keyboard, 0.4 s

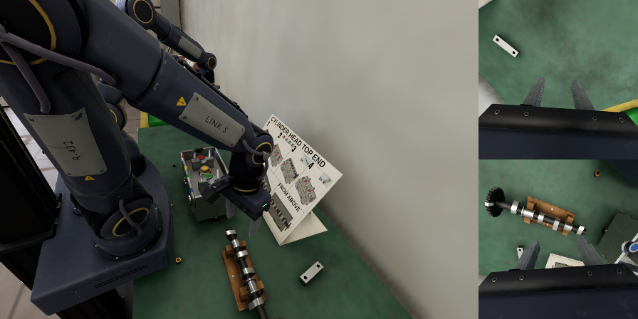R 28 426 341, -1 100 1, -69 -1 72, 66. L -130 423 994, 0 100 0, -99 0 16, 46. Base. Camera 629, 3 58 82, 100 -5 0

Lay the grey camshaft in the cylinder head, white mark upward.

R> d23 f44 s56 e15
